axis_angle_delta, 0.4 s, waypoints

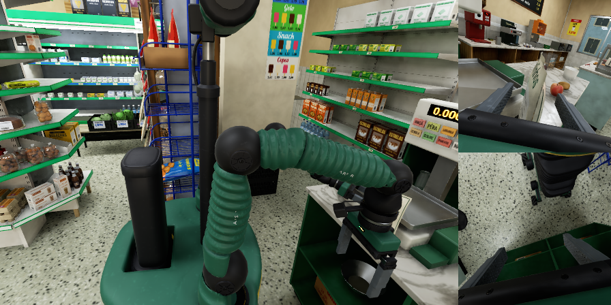R 384 -236 231, 0 0 -100, 0 100 0, 110. L 720 78 173, 65 -74 -17, -75 -66 0, 83. Base. Camera -5 -585 715, 15 90 -41, 99 -15 4

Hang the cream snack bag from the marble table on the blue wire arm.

right position: 0.0 0.0 0.0
left position: 0.0 0.0 0.1; gripper: 2.8
